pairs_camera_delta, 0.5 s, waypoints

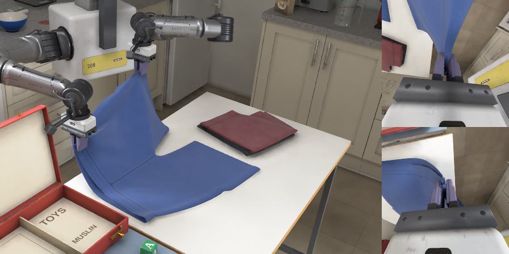R -343 54 1526, -8 87 49, -86 -31 40, 9. L -183 -210 1820, -8 86 50, -87 -30 39, 10. Base. Camera 969, 8 -86 -50

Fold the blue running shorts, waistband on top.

R: position x=-24 y=-11 z=+11 rotation rx=-0.2 ry=+0.0 rz=+0.3 grip=-5 | L: position x=-24 y=-17 z=+9 grip=-5 | base forward=+0 left=+0 turn_left=+0.0
